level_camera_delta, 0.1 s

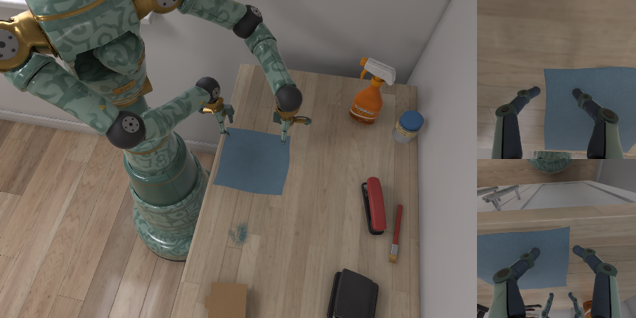R -71 929 614, 27 96 -6, 20 0 98, 36, tips 0 -24 96, 0 23 97. L 93 929 581, 0 100 1, -20 1 -98, 35, tips 0 23 97, 0 -23 97. Camera 1829, -4 88 48, 100 5 0

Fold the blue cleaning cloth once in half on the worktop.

R500500500500500500501t500500500i500500500 L500500501500499500501t500500500i500500500
